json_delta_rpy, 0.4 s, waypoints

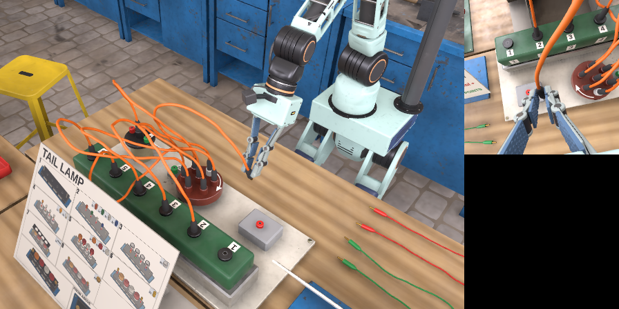R 556 15 201, 41 0 -91, 2 -100 1, 14. Base. Camera 1143 438 905, -57 -47 -68, -65 76 2

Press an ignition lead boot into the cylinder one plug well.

{"arm": {"position": {"x": 70.3, "y": 87.0, "z": 10.0}, "rotation": {"roll": 0.7, "pitch": -12.5, "yaw": -9.9}, "grip": 0.00}, "base": {"forward": -0.5, "left": 0.3, "turn_left": 0.0}}
